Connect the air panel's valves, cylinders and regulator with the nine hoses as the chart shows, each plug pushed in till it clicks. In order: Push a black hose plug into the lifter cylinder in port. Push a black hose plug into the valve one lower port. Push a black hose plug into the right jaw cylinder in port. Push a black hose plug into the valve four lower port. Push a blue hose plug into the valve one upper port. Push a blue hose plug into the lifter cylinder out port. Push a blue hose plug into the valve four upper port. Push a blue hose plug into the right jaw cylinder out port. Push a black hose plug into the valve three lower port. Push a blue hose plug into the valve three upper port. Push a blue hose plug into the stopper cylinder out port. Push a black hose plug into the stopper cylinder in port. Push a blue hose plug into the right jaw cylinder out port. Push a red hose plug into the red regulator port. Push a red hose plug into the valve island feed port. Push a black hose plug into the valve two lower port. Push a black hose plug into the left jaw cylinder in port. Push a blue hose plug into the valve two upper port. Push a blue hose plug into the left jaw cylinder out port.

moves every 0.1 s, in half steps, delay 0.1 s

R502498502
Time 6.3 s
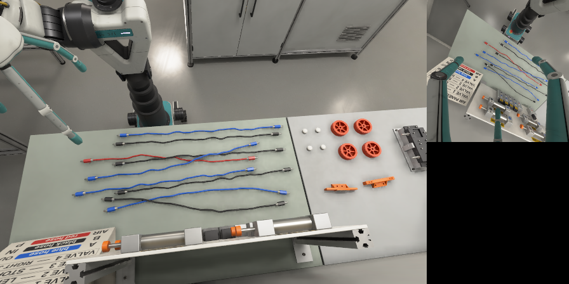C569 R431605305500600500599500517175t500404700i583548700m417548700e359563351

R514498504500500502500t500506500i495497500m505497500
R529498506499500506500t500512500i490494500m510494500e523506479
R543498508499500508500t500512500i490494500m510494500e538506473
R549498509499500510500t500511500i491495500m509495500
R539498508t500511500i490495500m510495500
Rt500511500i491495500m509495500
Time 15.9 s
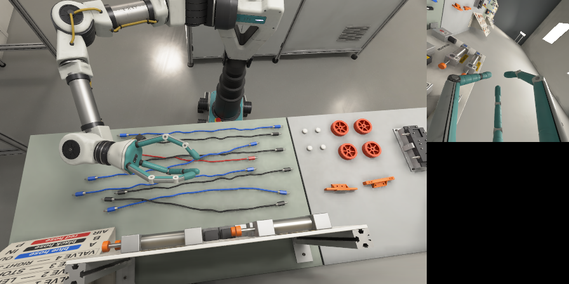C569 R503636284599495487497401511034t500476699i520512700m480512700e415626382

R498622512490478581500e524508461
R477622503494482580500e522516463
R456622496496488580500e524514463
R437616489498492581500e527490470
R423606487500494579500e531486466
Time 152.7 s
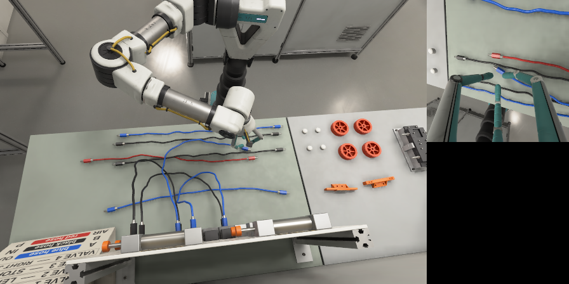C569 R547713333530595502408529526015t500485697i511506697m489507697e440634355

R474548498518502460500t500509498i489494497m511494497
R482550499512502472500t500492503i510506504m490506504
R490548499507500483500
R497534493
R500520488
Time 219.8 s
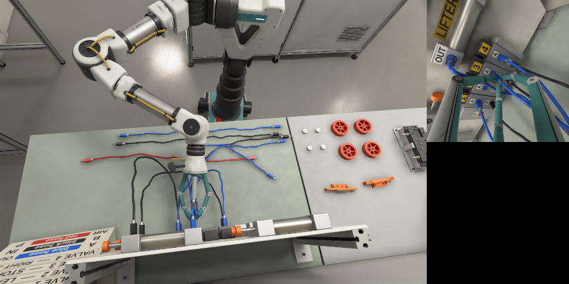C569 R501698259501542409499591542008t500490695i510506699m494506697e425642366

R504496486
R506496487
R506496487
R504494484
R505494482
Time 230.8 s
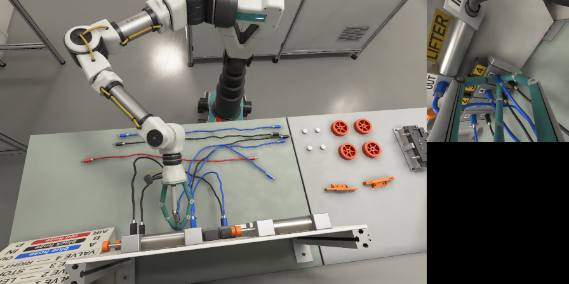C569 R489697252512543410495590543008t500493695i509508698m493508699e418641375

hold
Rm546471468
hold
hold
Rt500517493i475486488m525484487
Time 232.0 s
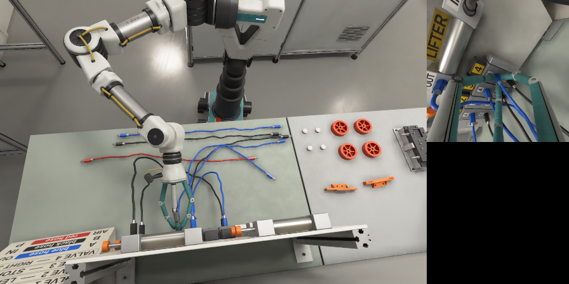C569 R489698253512542410495591542016t500486696i513508698m490509699e417642376

Rt500489503m491503500
Rt500494502m494501500
R502492512t500494502e495494507
R499486532t500493502e485492522
R495470558t500493502m497501501e472486540
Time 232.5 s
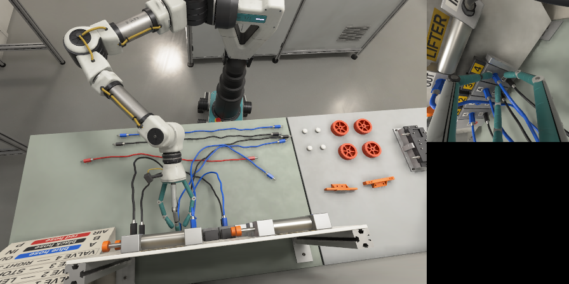C569 R489698253512542410495591542035t500475699i520512699m480512699e416641377

R492448584t500500501e461482561
R499428601502498500500t500504500e455474572
R513418605506494503500t500505499m501500500e459466571
R540426599516486504500m502499500
R570444585523478507500
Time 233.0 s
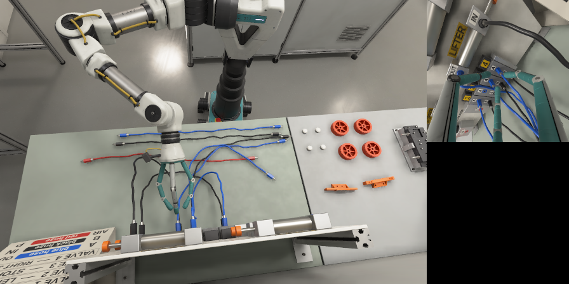C569 R489687270513543411493590543036t500476700i520512699m478512700e409636389

R595464569531470509500
R609480557533468509500m501500500
R614488547535466509500e540454451
R617492542537468512500
R622496538536468513500
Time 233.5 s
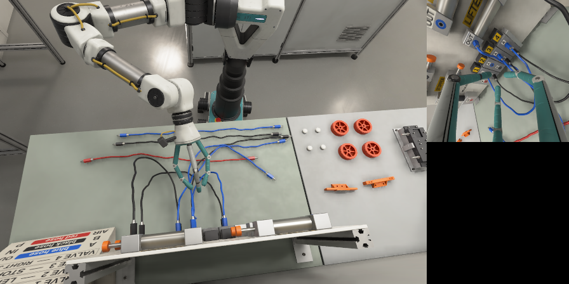C569 R508682284526562426478579558034t500476699i520512699m480512700e415627382

R624502535536470515500
R627510533536470515500
R625514529534468517500e589474416
R625520529532466519500e599480416
R623524528529466521500
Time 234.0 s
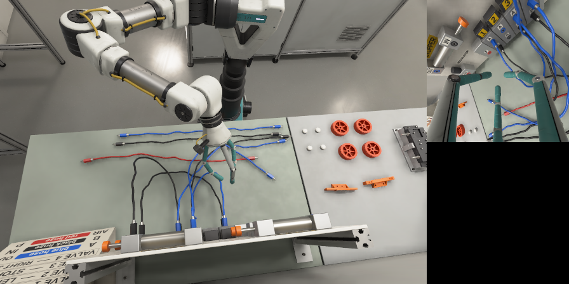C569 R533685292531581450457559568034t500476699i520512699m480512700e433619364

R623528530527468522500
R623532532527468524500
R624534535526468526500
R624536537526470526500
R620546536524472526500
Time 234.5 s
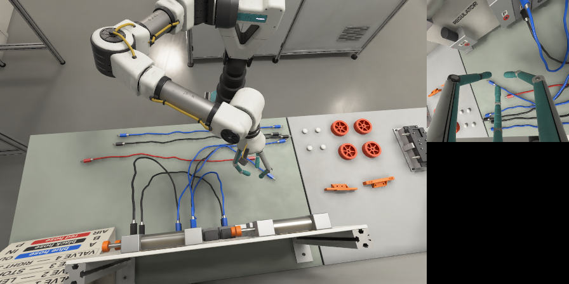C569 R556693299525593473434537566034t500476699i520512699m480512700e459619349

R612560533523474524500
R591570528517478519500
R558570517510486512500
R529554508
R510530503
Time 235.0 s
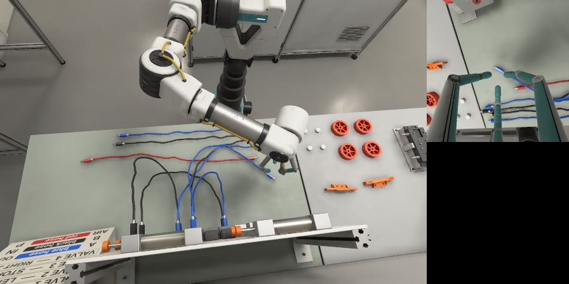C569 R574705305514598489421518558034t500476699i520512699m480512700e480625341

R504512503500500500500
R502502502
hold
hold
R498512502t500502500i498498500m503498500e498502500
R492528501t500505500i497498500m504498500
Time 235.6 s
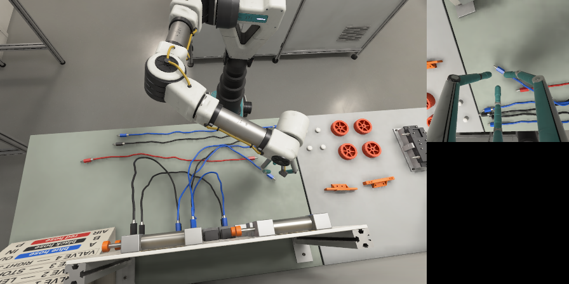C569 R575708305514598490420518558034t500476699i520512699m480512700e480626341

R488546500t500503500i496497499m505497499
R488556498t500515495i481489493m519489492
R492556499500502500500t500504499i495497499m505497498
R496550501t500497501i505503502m494503502
R500538502t500492503
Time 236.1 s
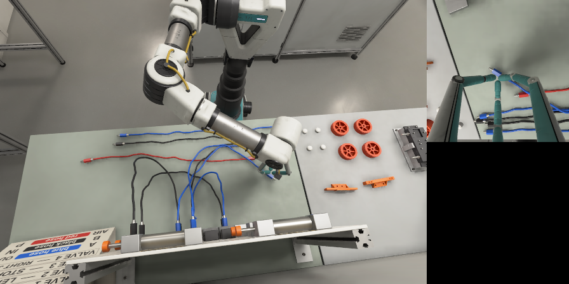C569 R572718305514598490421517558009t500487697i508504697m492504696e479630340

R502526502
R502518502
R502512502
R504510501
R506510499
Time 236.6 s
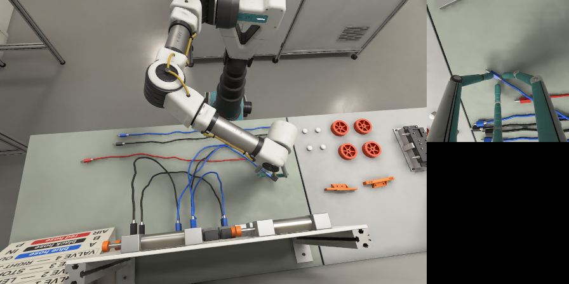C569 R572722305515598489421518559025t500481699i516509699m484509699e479632340

R507510497
R509510495
R509512497498500500500t500497502
R507512497497500495500
R504514499491500491500t500494503
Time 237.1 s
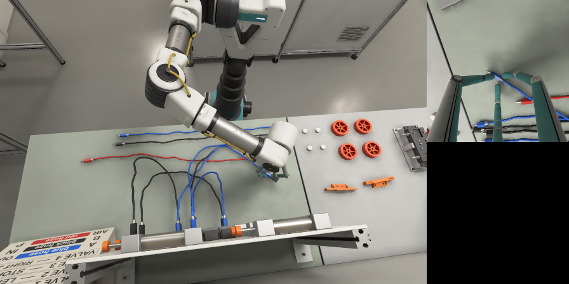C569 R573722304515598488421519559022t500486698i516509699m484509699e480632340

R502516500490500486500t500492503
Rt500490504
Rt500490504
R502508502
hold
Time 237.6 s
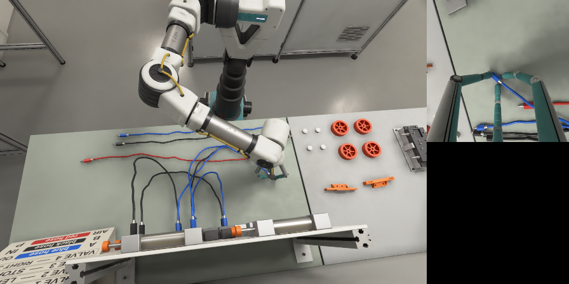C569 R574723303522596483423528557027t500478701i516509699m484509699e475633341

Rt500498501
Rt500499500
R502508502500498500500t500501500i499500500m501500500
R502512502495498493500t500503499i496498500m504498500
R500514502488500484500
R499516504483500477500i496498500m504498500
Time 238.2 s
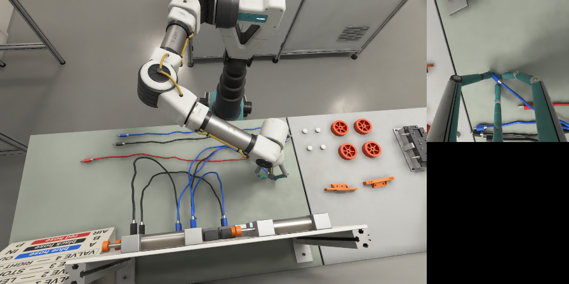C569 R574723303525595482423531556023t500480700i514508699m486508699e472634341

R497518504480500473500t500500501i496498500m504498500
R497518504480500473500t500499500m504498500
R497520504480500473500i501501501m499501501
R499520504480500473500t500509498i493497498m507498498e447524516
R499520504483500477500t500511497i492498498m508499498
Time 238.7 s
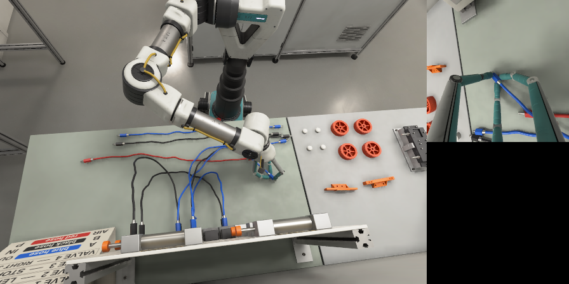C569 R574724303542585469431552551016t500479699i510504698m489503698e460637344

R499516504488500484500t500511497i491498498m510499498
R501514504t500511497i490498497m511498497
R501514504t500512497i488497497m512497497
R502512502500500500500t500513496i487497496m513497496
R502508502t500514495i486496495m515496495
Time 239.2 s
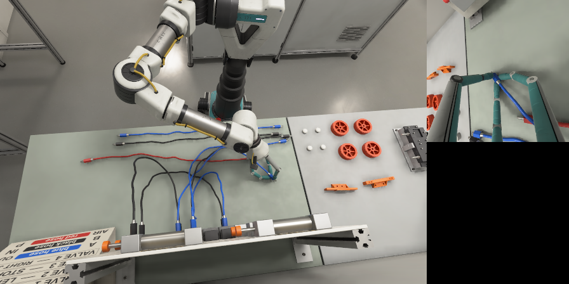C569 R575725303550579463437562547013t500482699i509502697m491502698e456639346

R502502502t500515495i484496495m516496495
R504490503t500516495i483495494m517495494
R502478502i481494493m519494493
R501462504t500515495i480491492m521492492
R501444504i478488490m523488490
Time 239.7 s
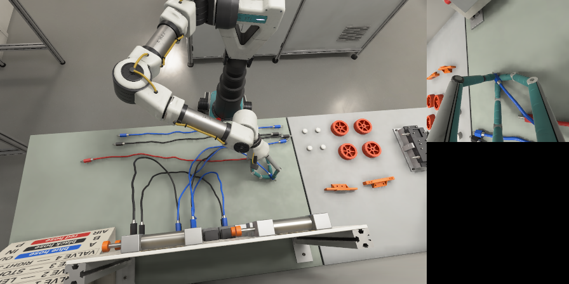C569 R575722303549579463437561547010t500487697i509505698m491505698e456638346

R501436504t500513496i476487489m524487489
R502434502t500514495i475486488m526487488e491466509
R502450502t500516494i474486487m527487487e493474507
Ri472486486m528486486e493484505
Rt500517493i471485485m529485485
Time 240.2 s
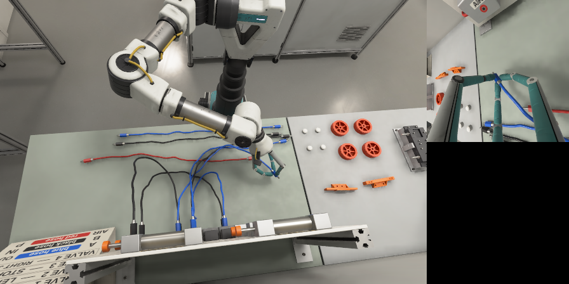C569 R575712303549579463437561547009t500487697i509505698m491505698e455632347

Rt500518493i469485484m531485484
R502498500t500519493i468484483m532484483
Rt500519493i467483482m534483482
Rt500520492i466482481m535483481
Rt500521492i464482480m536482480
Rt500522491i463482479m537482479
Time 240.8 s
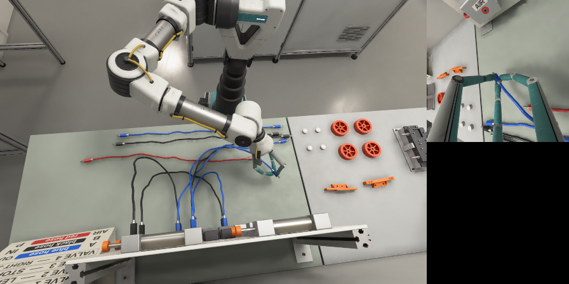C569 R575711303549579463437561547009t500488697i508505698m491505698e455631347

Rt500523491i462481478m539481478
Rt500524490i461480477m540481477
Ri460479476m541480476
Rt500525490i458479475m542479475
Rt500526489i457478473m543479473
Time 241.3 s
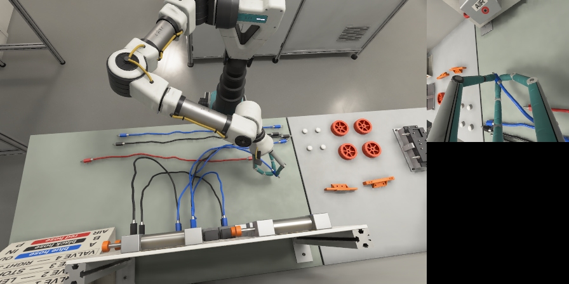C569 R575711303549579463437561547009t500488696i508505698m492505698e455631347

Rt500527489i456478473m545478472
Rt500527488i455477471m546478471
R502496502498502500500t500528488i454477470m547477470
R505484505496508497500t500529488i452476469m548476469
R507468507493516493500
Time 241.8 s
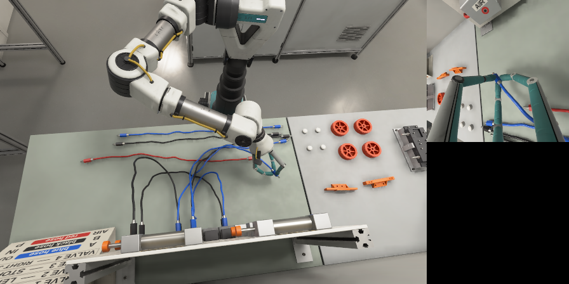C569 R575711303549578462437562547008t500489696i508506698m492506698e455631347

R512446512488526488500
R516428513484534485500
R520416513482540485500e525460498
R521412509480544483500t500528488i452476468m549477468e535458495
R518406501480546483500
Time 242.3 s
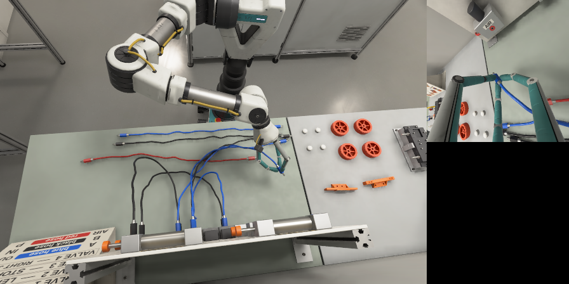C569 R577697303546569444455572553008t500489696i508506698m492506698e458625347

R514404490480546485500
R506398473478546487500
R501400456477546489500e553456496
R499404439475546490500t500527489i451477468
R499416423477546493500
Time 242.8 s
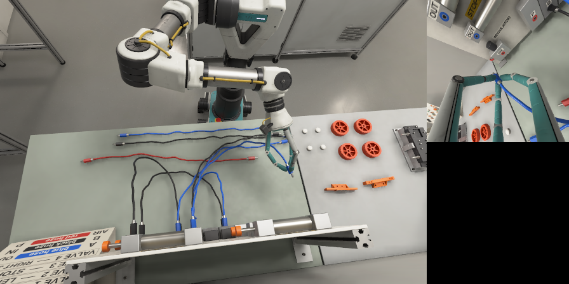C569 R577677296531556423479583552008t500489696i508506698m492506698e468616346

R505446402481540493500
R507474388484532496500e555506486
R509500396i451477467m549477467
R508510422494510499500
R506510456
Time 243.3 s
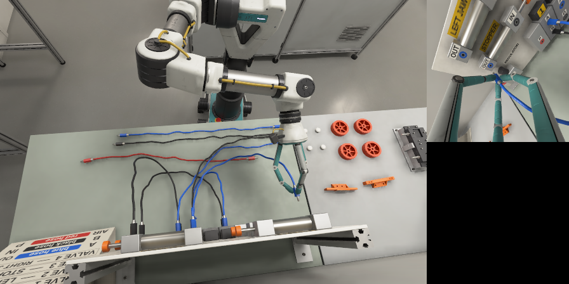C569 R577671275516547413492588547008t500489696i508506698m492506698e479616344

R503504480
Rt500526490i450477467m550477467
hold
hold
hold
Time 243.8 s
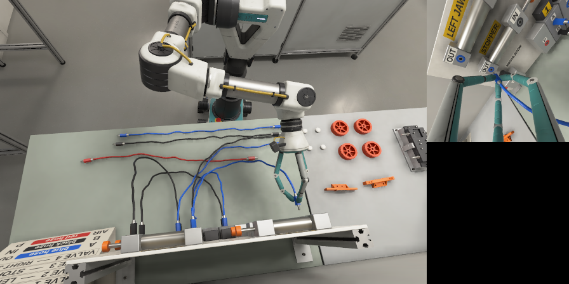C569 R577672273515547413492588546008t500489697i508506698m492506698e479617343

hold
hold
R503498505
hold
Rt500525490m550477466
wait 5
Rt500524491i449478466
R502498498
R503498494500502500500
R503498490500504502500
